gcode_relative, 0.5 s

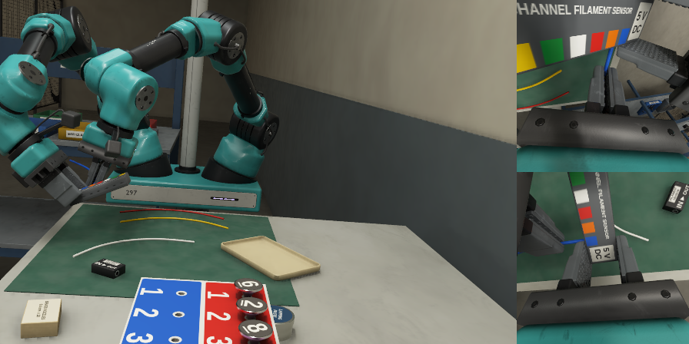R 765 -197 93, -1 72 -69, 100 0 -1, 34. L 700 -170 101, -1 -31 -95, 0 -95 31, 3. Camera 1673 12 347, -97 13 -20, 11 99 10

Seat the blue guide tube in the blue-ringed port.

T1 G91 G1 X0.0 Y0.0 Z0.0 A0.0 B0.0 C0.0 S0.0
T2 G91 G1 X13.8 Y0.4 Z0.1 A0.0 B0.3 C-0.1 S0.0
